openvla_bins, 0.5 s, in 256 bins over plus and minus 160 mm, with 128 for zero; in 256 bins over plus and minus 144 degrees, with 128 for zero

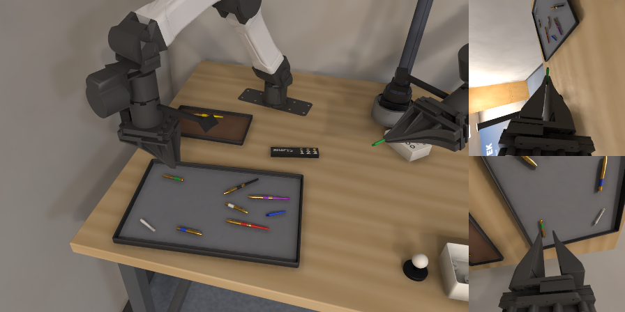R -120 8 808, 2 78 62, -26 60 -75, 22. L 291 -36 751, -78 62 -4, 41 57 71, 3. Camera 1398, 0 -77 -64

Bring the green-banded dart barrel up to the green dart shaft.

114 134 151 130 129 130 73 128 128 128 128 128 128 0
